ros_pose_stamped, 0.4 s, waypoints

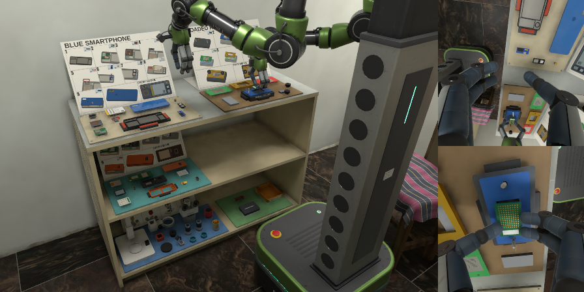R 487 15 810, 0 -1 -100, -99 11 0, 23, tips 0 -20 129, 12 20 131, -12 20 131. L 452 400 980, -1 0 -100, 100 -1 -1, 39, tips 0 28 145, 12 -28 147, -12 -28 146. Base. Camera -633 920 1365, 73 -45 -52, -53 -85 0
right_pose: {position: {x: 0.4870, y: 0.0145, z: 0.8104}, orientation: {x: 0.667, y: -0.745, z: 0.002, w: 0.005}}
right_gripper: {position: 0.0233}
right_thumb: {thumb_x: 0.0000, thumb_y: -0.0202, thumb_z: 0.1287}
right_index: {index_x: 0.0115, index_y: 0.0202, index_z: 0.1307}
right_middle: {middle_x: -0.0115, middle_y: 0.0202, middle_z: 0.1307}
left_pose: {position: {x: 0.4519, y: 0.4003, z: 0.9798}, orientation: {x: -0.710, y: -0.704, z: 0.002, w: 0.002}}
left_gripper: {position: 0.0387}
left_thumb: {thumb_x: 0.0000, thumb_y: 0.0282, thumb_z: 0.1455}
left_index: {index_x: 0.0115, index_y: -0.0276, index_z: 0.1466}
left_middle: {middle_x: -0.0115, middle_y: -0.0275, middle_z: 0.1463}
base: {forward: 0.0000, left: 0.0000, turn_left: 0.000}

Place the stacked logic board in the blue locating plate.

right_pose: {position: {x: 0.4853, y: 0.0156, z: 0.8044}, orientation: {x: 0.681, y: -0.732, z: 0.002, w: 0.002}}
right_gripper: {position: 0.0089}
right_thumb: {thumb_x: 0.0000, thumb_y: -0.0170, thumb_z: 0.1274}
right_index: {index_x: 0.0115, index_y: 0.0183, index_z: 0.1304}
right_middle: {middle_x: -0.0115, middle_y: 0.0182, middle_z: 0.1304}
left_pose: {position: {x: 0.4518, y: 0.4005, z: 0.9800}, orientation: {x: -0.713, y: -0.701, z: 0.005, w: 0.003}}
left_thumb: {thumb_x: 0.0000, thumb_y: 0.0281, thumb_z: 0.1451}
left_index: {index_x: 0.0115, index_y: -0.0275, index_z: 0.1467}
left_middle: {middle_x: -0.0115, middle_y: -0.0278, middle_z: 0.1464}
base: {forward: 0.0004, left: 0.0001, turn_left: 0.000}
